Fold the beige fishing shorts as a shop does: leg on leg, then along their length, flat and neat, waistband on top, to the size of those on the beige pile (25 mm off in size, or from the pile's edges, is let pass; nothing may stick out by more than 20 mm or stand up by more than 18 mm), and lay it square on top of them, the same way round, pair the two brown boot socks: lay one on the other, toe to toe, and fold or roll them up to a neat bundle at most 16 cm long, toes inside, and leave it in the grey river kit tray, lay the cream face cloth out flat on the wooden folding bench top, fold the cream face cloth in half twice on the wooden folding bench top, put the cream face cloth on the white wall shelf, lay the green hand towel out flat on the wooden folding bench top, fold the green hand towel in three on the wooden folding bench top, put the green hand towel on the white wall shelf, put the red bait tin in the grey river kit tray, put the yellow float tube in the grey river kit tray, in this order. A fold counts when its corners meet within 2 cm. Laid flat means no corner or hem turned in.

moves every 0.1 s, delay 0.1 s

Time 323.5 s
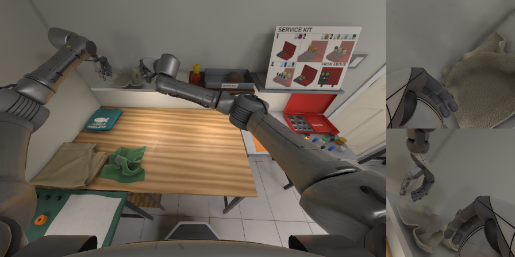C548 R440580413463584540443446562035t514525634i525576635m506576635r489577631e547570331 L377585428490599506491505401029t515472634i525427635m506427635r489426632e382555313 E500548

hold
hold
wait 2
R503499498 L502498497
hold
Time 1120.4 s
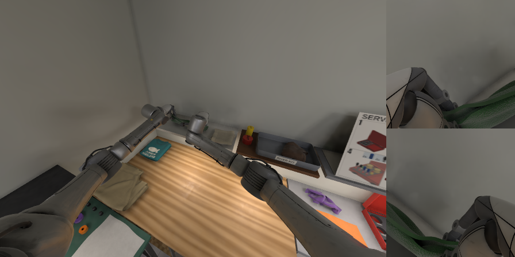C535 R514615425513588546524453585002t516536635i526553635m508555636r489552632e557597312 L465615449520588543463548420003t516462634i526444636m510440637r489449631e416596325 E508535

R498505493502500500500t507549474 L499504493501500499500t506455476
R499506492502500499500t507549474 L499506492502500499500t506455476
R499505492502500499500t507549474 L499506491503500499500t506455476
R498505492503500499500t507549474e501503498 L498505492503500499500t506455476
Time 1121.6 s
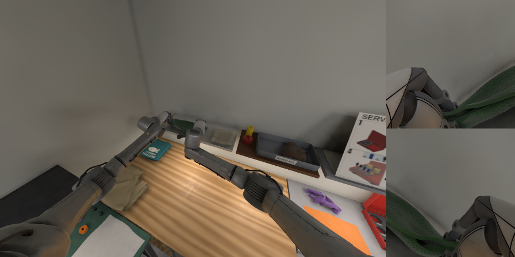C535 R511622419516581556523442578002t516536635i526553635m508555636r489552632e560606307 L461622442524581553466558426003t517462634i526444636m510440637r489449631e411609315 E508535

R499505494505500499500t507549474 L499504494505500497500t506455476
R499503495504500499500t507549474 L499504495504500498500t506455476
R500502497t507549474 Lt506455476
Rt507549474 L501501498501500500500t506455476
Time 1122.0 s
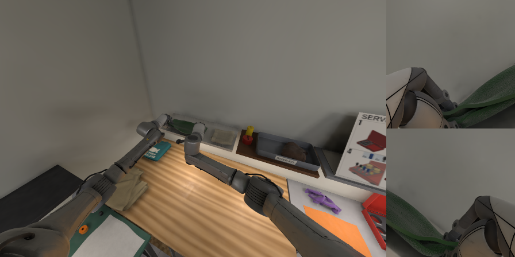C535 R510624417518576562522435573002t516536635i526553636m508555636r489552632e560608306 L460624441527576559469565431003t517462634i526444636m510440637r489449631e412614311 E508535

Rt507549474 Lt506455476
Rt507549474 Lt506455476
Rt507549474 Lt506455476
Rt507549474 Lt506455476
Rt507549474 L501499499t506455476
Rt507549474 L501499500t506455476
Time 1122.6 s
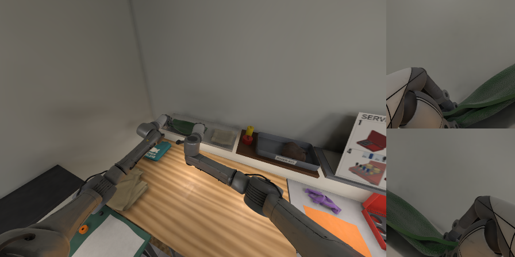C535 R510624417519576563521435573002t516536635i526554636m508555636r489552632e560608306 L460625441527576559469565431003t517462634i526444636m510440637r489449631e412614311 E508535

Rt507549474 Lt506455476
Rt507549474 Lt506455476
Rt507549474 Lt506455476
Rt507549474 Lt506455476
R501499499500500500500t506546477i492475487m497485492r500501500 L501499499t506457478i492526487m495517491r500499500
R502499500t503529488i497490495m498497496r500510501 L501498500t503474489i496512494m496507495r500490501
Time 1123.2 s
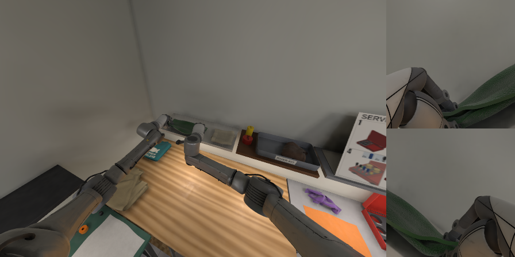C535 R510624417519576563521435573002t516536635i526554636m508555636r489552632e560608306 L460625441527576559469565431003t517462634i526444636m510440637r489449631e412614311 E508535

R502498501t499500498i499513500m499517500r500523501 L502498500t499502499i499487501m498489499r500482501
R502497501t497483499i499525500m500522499r500526500 L502497501t497518500i500479500m499479499r500471501
R502497501t497480499i499525499m499519499r500516499 L502497501t496522500i499478498m499481498r500480500
R502497501t497483500i499519499m500513500r500510499 L502496500t497519500i498483498m499487499r500488499
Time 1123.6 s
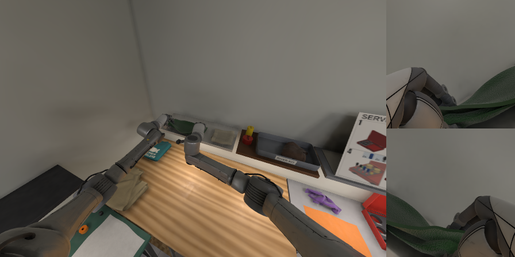C535 R510624418519576563521435573026t515530634i525571636m507573635r489575632e560608306 L461624442527576559469565431025t515469634i526428637m507425636r489425633e412613312 E508535

R502498500t498489500i500506499m500506500 L502497500t498513500i499493499m500496500
R502498500t498490500 L502498500t498512500i500499500
R502498501t498491501i500498501 L502498501t498510501
R502498501t499492501 Lt498509501m500501500
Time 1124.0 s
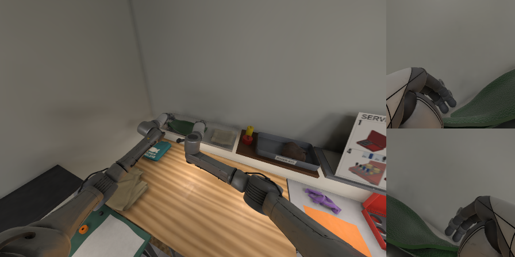C535 R511623419519576563521435573044t514522633i525582635m507582635r489582632e559607307 L461623443527576559469565431044t514478633i525418635m506418635r489418632e413613313 E508535

R502498501t499493501 L502499500t499508501i500501500
R502499501 L502499501t499507501
R502499501 L502498501
R502499501 L502499501t499505501
